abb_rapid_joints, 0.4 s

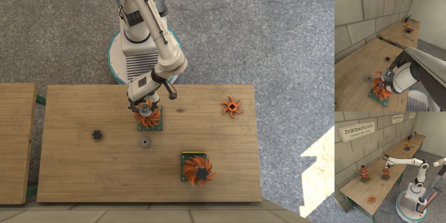R joints -19 2 94 -71 97 92, 613 23 272, 36 1 -93, 1 -100 0, 30, tips 23 32 176, 21 102 178, 9 64 89, -15 61 79, -31 59 72. Torso joints 311. Base. Camera 800 103 1214, -17 2 -98, 11 99 0
MoveAbsJ [-19.3,2.3,93.7,-71.4,97.1,91.9], vmax, fine, tool0;
g_MoveTo 29.7;
Set_thumb [22.6,32.0,176.5];
Set_index [21.0,101.9,177.8];
Set_middle [9.1,64.1,88.6];
Set_ring [-14.6,61.0,79.5];
Set_little [-31.1,59.2,72.0];
Set_torso [310.5];
Set_base [0.0,0.0,0.0];

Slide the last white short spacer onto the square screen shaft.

MoveAbsJ [-19.2,2.5,96.5,-70.5,94.1,95.1], vmax, fine, tool0;
g_MoveTo 14.5;
Set_thumb [25.2,65.1,167.4];
Set_index [25.5,70.0,168.8];
Set_middle [9.2,64.1,88.6];
Set_ring [-14.9,61.4,79.0];
Set_little [-30.4,59.1,72.0];
Set_base [0.0,-0.1,0.0];
